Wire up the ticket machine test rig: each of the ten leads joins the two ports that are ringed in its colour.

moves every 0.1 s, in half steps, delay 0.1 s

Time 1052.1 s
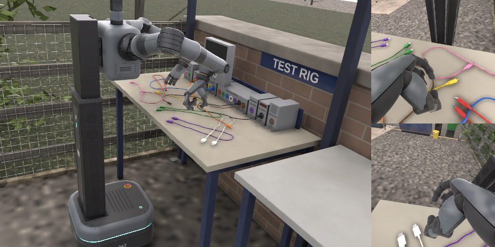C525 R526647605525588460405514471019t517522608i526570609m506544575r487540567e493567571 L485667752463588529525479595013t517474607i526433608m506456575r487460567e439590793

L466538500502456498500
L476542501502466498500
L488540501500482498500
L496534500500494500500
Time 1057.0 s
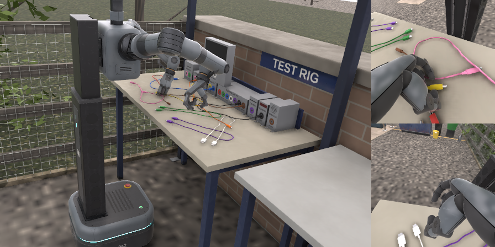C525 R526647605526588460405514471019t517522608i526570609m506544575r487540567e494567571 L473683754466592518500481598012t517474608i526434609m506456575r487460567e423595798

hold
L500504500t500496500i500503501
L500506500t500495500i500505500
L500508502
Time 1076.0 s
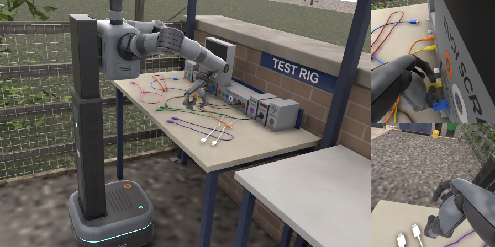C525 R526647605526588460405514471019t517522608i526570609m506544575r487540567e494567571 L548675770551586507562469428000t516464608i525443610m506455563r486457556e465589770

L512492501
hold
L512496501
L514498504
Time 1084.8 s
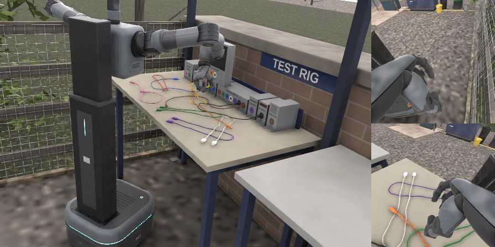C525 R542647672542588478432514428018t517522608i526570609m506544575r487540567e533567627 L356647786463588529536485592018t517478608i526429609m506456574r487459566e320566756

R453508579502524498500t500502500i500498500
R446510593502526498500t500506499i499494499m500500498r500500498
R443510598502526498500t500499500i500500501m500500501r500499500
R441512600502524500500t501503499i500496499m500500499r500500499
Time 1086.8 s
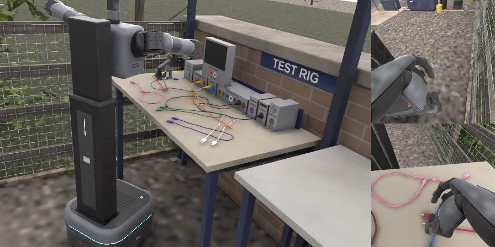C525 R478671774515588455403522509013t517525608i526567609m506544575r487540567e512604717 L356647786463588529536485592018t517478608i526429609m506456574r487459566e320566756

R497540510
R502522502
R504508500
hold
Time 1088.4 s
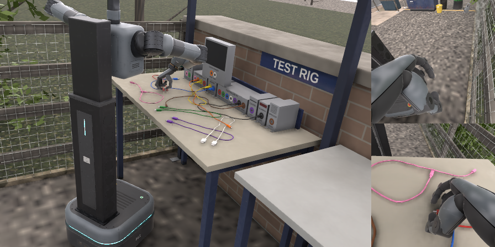C525 R482681762513594467403518514010t517527607i526565609m506544575r487540567e527606700 L356647786463588529536485592018t517478608i526429609m506456574r487459566e320566756

R500500498
hold
hold
R500502500
R498504500500498500500
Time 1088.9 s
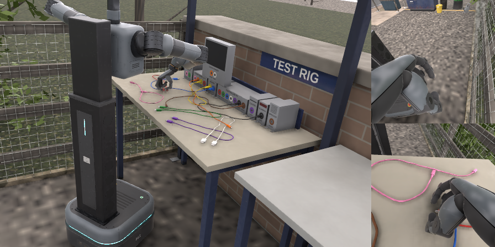C525 R482681762512594468403518514010t517527607i526565609m506544575r487540567e528606700 L356647786463588529536485592018t517478608i526429609m506456574r487459566e320566756

R498506500
R500508500
R500508500
R500508500
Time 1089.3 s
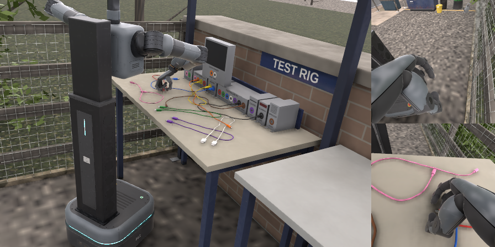C525 R481683762513594468402518513010t517527607i526565609m506544575r487540567e527607700 L356647786463588529536485592018t517478608i526429609m506456574r487459566e320566756

R500508500
R500508500
R500508500
R500508500
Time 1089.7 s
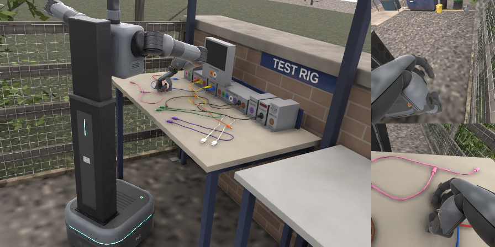C525 R482684762513594468402518513010t517527607i526565609m506544575r487540567e526608701 L356647786463588529536485592018t517478608i526429609m506456574r487459566e320566756

R500508500
R500508498
R500500500i500501500
R502500500
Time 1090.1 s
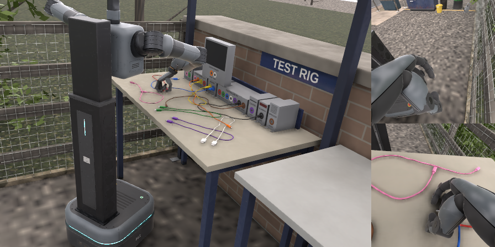C525 R481685762513594468402517513010t517527607i526564609m506544575r487540567e526608701 L356647786463588529536485592018t517478608i526429609m506456574r487459566e320566756

R502500500
hold
hold
Rr500500499
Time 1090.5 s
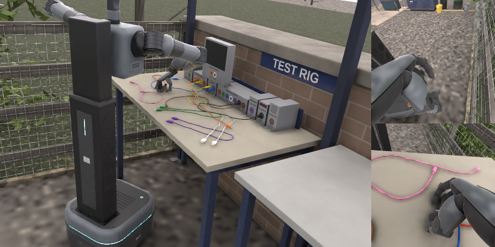C525 R481685762513594468402518513010t517527607i526565609m506544575r487540567e526608701 L356647786463588529536485592018t517478608i526429609m506456574r487459566e320566756

hold
R500500502
R499500506
R497498512
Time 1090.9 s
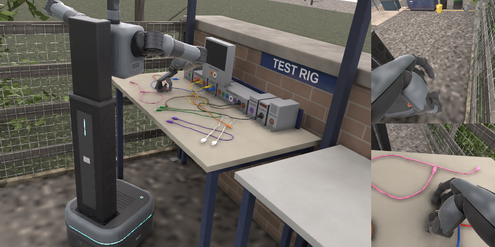C525 R481685762513594468402518513010t517527607i526565609m506544575r487540566e526608701 L356647786463588529536485592018t517478608i526429609m506456574r487459566e320566756

R496498516r500500501
R496500520
R494500521
R496500522
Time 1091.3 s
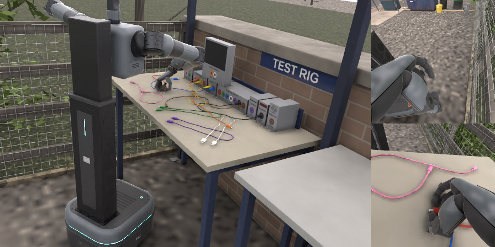C525 R481685766513594468402518513011t518527607i526565609m506544575r487540567e524609703 L356647786463588529536485592018t517478608i526429609m506456574r487459566e320566756

R496500522
R496500520
R496500518t499500501
R496500514
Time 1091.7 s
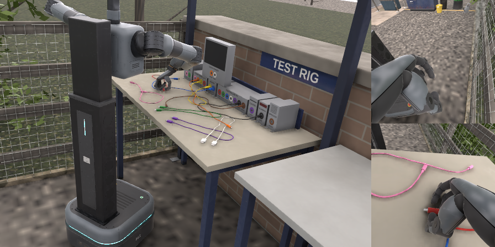C525 R480685770513594468402518513011t518527607i526565609m506544575r487540567e520609707 L356647786463588529536485592018t517478608i526429609m506456574r487459566e320566756

R497500508
R500500504
hold
hold
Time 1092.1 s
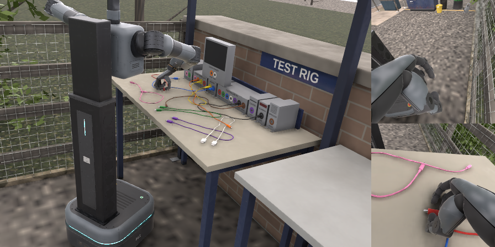C525 R479685772513594468402518513011t517527608i526565609m506544575r487540567e518609709 L356647786463588529536485592018t517478608i526429609m506456574r487459566e320566756

Rt500500499
hold
hold
hold
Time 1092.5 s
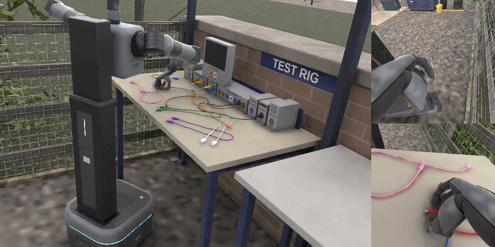C525 R479685772513594468402518513011t517527607i526565609m506544575r487540567e519609709 L356647786463588529536485592018t517478608i526429609m506456574r487459566e320566756

hold
R500502500t500502500i500497500
Rt500505500i500495500
R500504498
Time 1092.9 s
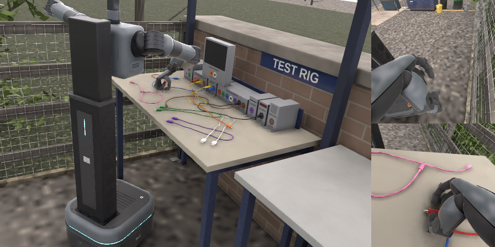C525 R479685772513594468402518513008t517529607i525563609m506544575r487540567e518609709 L356647786463588529536485592018t517478608i526429609m506456574r487459566e320566756

R500504500t500498500i500495500
R500504500i500495500
R500506500i500495500
Ri500495500
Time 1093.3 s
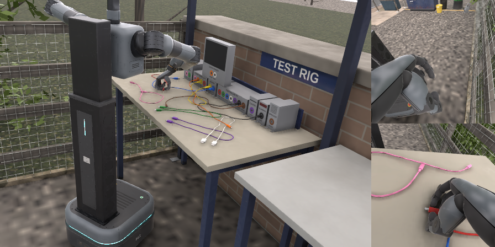C525 R479685772513594468402517513006t518528607i525556608m506544575r487540567e518610709 L356647786463588529536485592018t517478608i526429609m506456574r487459566e320566756

Ri500496501
Ri500496501
R502502498t500503500i500499500m500500499r500500499
R502494498t500506498i500497497m500500497r500500497
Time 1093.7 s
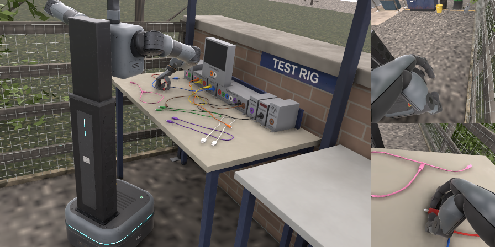C525 R479685772513594468402518513004t518528607i524551609m506544575r487540567e518610709 L356647786463588529536485592018t517478608i526429609m506456574r487459566e320566756

R502486498t501509497i500495495
R502478500t501504498i500496497m500500497r500500497
R500474500t500501500i500498499m500500497r500500497
R500474500m500500497r500500497
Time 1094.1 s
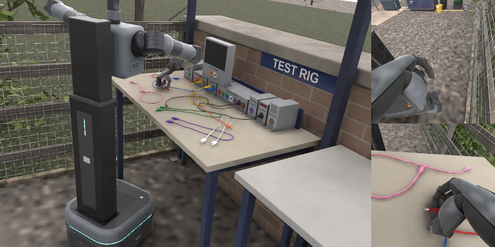C525 R479681772513594468402518513001t517531607i524553608m506544571r487540563e520608709 L356647786463588529536485592018t517478608i526429609m506456574r487459566e320566756

R500476500m500500497r500500497
R500482500t501503499i500494498m500500497r500500497
R500488500498500500500
Rt501504499m500500497r500501498
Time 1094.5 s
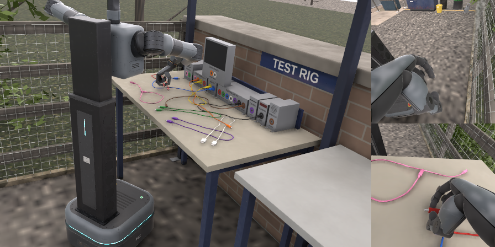C525 R479677772513594468402518513001t517530607i524552609m506544568r487540559e521606708 L356647786463588529536485592018t517478608i526429609m506456574r487459566e320566756

hold
hold
R500484500t501506498i500494496m500501499r500501499
R502468500500496500500m500501499
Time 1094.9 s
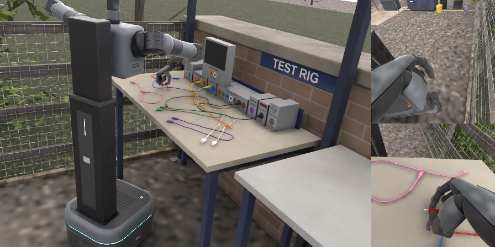C525 R479676772513594467402518513001t517530608i524552609m506544565r487542558e521605708 L356647786463588529536485592018t517478608i526429609m506456574r487459566e320566756

R512454501498482500500m500501499r500501499
R520448502496466498500m500500499
R530456503496454496500t501507498i499493496m500500499
R538466504496448496500t501508497i499492495
